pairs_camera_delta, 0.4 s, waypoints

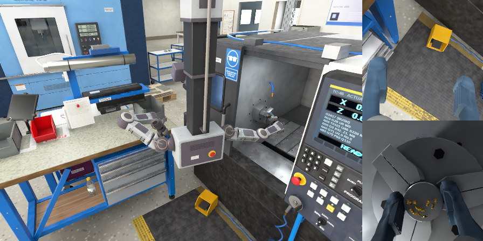R 758 -35 1754, -1 -47 88, 2 88 47, 39. L -111 117 1588, 35 56 75, 81 23 -54, 72. Base. Camera 892, -2 -88 -47

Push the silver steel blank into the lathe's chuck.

R: position x=+0 y=-2 z=+0 rotation rx=+0.4 ry=+0.0 rz=+0.1 grip=+15 | L: position x=+0 y=+0 z=+1 | base forward=+0 left=-1 turn_left=+0.0
